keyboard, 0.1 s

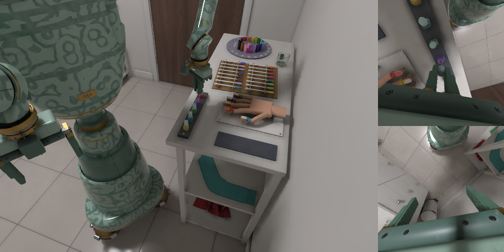R -311 427 293, 0 100 0, 81 0 59, 110. L 37 591 776, 1 100 0, -59 0 81, 15. Base. Camera 1486, 0 72 69, 100 0 0

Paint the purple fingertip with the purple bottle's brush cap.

L> d5 r2 w1 x8
